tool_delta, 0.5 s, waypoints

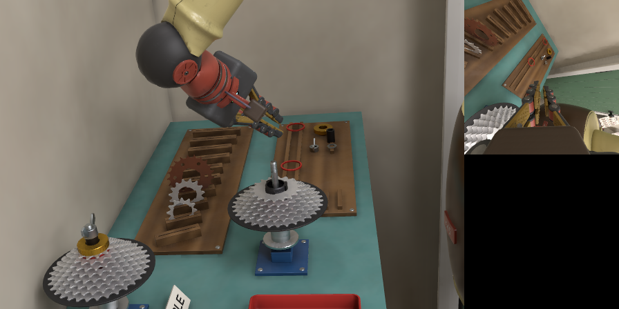R 15 395 938, 43 64 63, 60 -73 32, 7. Base. Camera 577, -5 43 90, 99 12 0

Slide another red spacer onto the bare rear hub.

R606549665538467541547 B500500500
